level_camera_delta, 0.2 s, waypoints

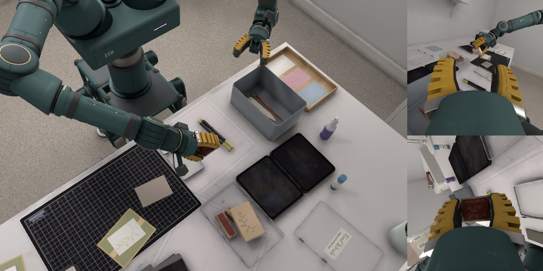R 44 871 452, 75 65 13, -63 76 -18, 49. L 178 793 738, -34 -1 -94, -94 -2 34, 61. Camera 1037, 4 87 49, 100 -4 0

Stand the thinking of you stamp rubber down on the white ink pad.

R486491520517500491490 L461502485499499512499
